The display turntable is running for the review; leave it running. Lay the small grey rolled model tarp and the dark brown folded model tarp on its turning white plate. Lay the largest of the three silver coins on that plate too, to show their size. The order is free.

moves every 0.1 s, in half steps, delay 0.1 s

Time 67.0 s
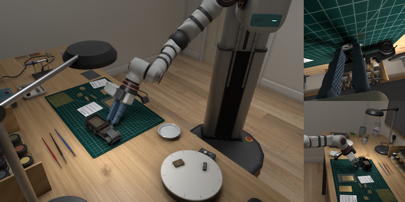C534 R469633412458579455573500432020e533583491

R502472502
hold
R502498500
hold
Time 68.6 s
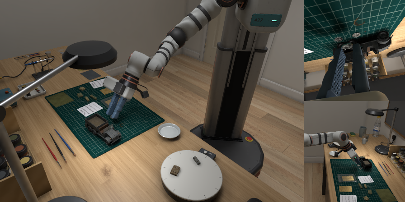C534 R469628412458579455574500432020e531581493

R553478462500484500500
R571474447500480500500
R580476440500476500500
R584482435500476500500
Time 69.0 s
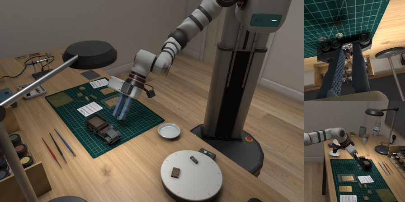C534 R481623403464579450581501442020e535584489

R586488435500476500500
R586492435498476498500
R586496437498476498500
R586500437500476500500
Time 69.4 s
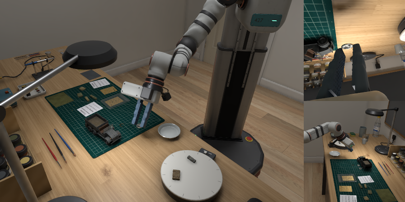C534 R497621390473579445590500456020e542587481

R586500437500476500500
R586498437500476500500
R586498437498476500500
R586498437498476500500
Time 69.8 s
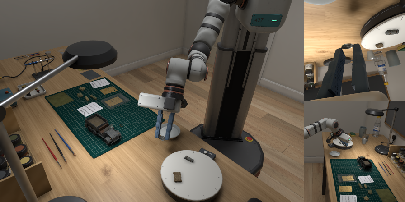C534 R516621376484579441596500473020e554588469

R584498437500478500500
R581500442500482500500
R571504449498486500500
R556512457498492500500
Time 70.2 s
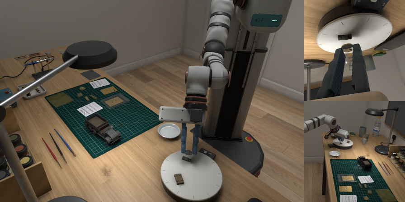C534 R535622362494579439600500490020e565583457

R542518470
R524520484
R510520497
R503512504
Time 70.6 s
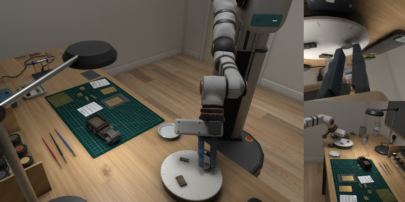C534 R544626354496579439600500494020e570577451

R501504504
hold
hold
hold
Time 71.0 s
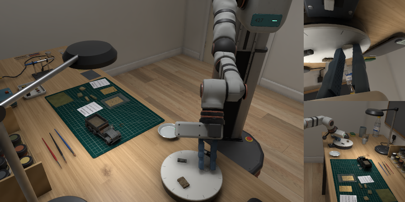C534 R544627354496579438600500494020e570577451

hold
R502498502500500500513
hold
hold
